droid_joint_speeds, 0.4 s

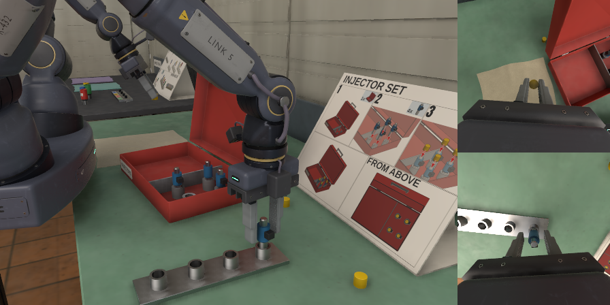R joints 28 46 21 90 -46 51 -99, 506 -317 59, 0 0 -100, 90 45 0, 42. L joints 4 -10 -23 143 -16 12 -24, 321 308 185, 50 -5 -87, -10 -100 0, 18. Torso joints 568. Base. Camera 364 -840 382, 15 93 -33, 99 -17 -1

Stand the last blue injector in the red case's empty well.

[-0.01, 0.00, -0.01, 0.00, -0.01, 0.00, 0.01, 0.86, 0.00, 0.00, 0.00, 0.00, 0.00, 0.00, 0.00, 0.91, 0.000, 0.000, 0.000, 0.000]
